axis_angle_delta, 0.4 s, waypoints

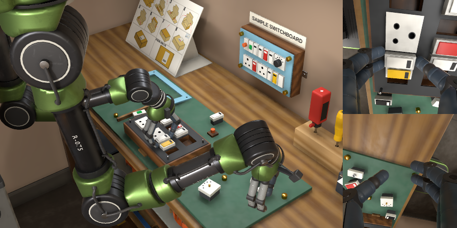R 460 -382 165, 0 0 -100, -92 -39 0, 33, tips 0 -26 145, 12 24 147, -12 24 146. L 442 60 75, -3 1 -100, 100 0 -3, 45, tips 0 31 145, 12 -31 146, -12 -31 147. Base. Camera -122 -948 1006, 41 69 -59, 84 -55 -6

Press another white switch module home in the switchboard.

right position: 0.0 0.0 0.0; gripper: 3.3; thumb: 0.0 0.0 0.0; index: 0.0 0.0 0.0; middle: 0.0 0.0 0.0
left position: -2.4 0.0 2.3; rotation: -0.49 -0.87 0.02 1.1; gripper: 5.6; thumb: 0.0 0.6 0.0; index: 0.0 -0.6 0.0; middle: 0.0 -0.6 0.0
base: 0.0 0.0 0.0
